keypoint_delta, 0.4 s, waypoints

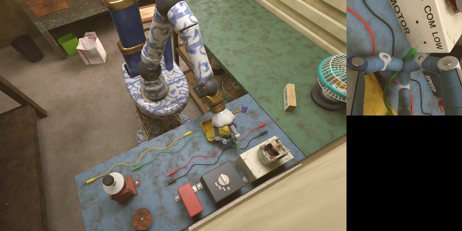R 200 728 290, 40 67 -63, -55 -37 -75, 0, tips 0 -10 133, 6 3 131, -7 5 133. Base. Camera 775, -6 86 50, 100 7 0

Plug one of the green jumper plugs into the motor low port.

R508508490495486482498488490t500505497i496499498m506496496 B500500500
